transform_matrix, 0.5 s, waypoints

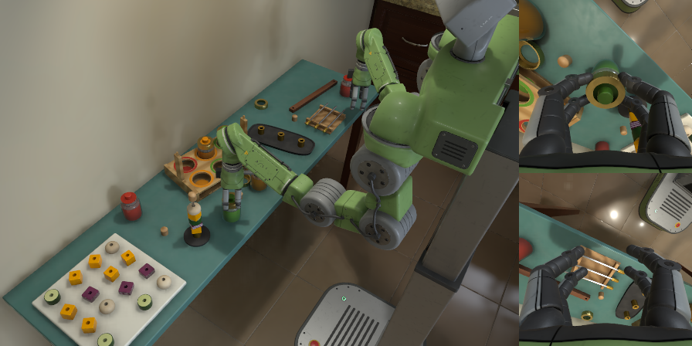R 399 -476 139, -1 0 -100, -47 88 0, 60, tips 18 -38 147, 18 38 147, -18 38 147, -18 -38 146. L 504 176 86, 3 0 -100, -59 81 -1, 33, tips 20 24 145, 18 -25 145, -18 -29 145, -18 29 145. Base. Camera -82 908 1131, 39 -59 -70, -82 -57 3
right matrix: -0.885 -0.466 -0.006 0.399 -0.466 0.885 -0.002 -0.476 0.006 0.001 -1.000 0.139; gripper: 0.060; thumb: 0.018 -0.038 0.147; index: 0.018 0.038 0.147; middle: -0.018 0.038 0.147; ring: -0.018 -0.038 0.146
left matrix: -0.806 -0.592 0.026 0.504 -0.592 0.806 0.003 0.176 -0.023 -0.012 -1.000 0.086; gripper: 0.033; thumb: 0.020 0.024 0.145; index: 0.018 -0.025 0.145; middle: -0.018 -0.029 0.145; ring: -0.018 0.029 0.145
base: 0.000 0.000 0.000

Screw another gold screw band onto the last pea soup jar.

right matrix: -0.885 -0.466 -0.010 0.400 -0.466 0.885 -0.003 -0.475 0.010 0.001 -1.000 0.139; thumb: 0.018 -0.039 0.147; index: 0.018 0.039 0.147; middle: -0.018 0.037 0.147
left matrix: -0.921 0.389 -0.001 0.499 0.389 0.921 0.003 0.176 0.002 0.003 -1.000 0.063; gripper: 0.018; thumb: 0.018 -0.005 0.131; index: 0.018 0.017 0.123; middle: -0.018 0.017 0.122; ring: -0.018 -0.017 0.122
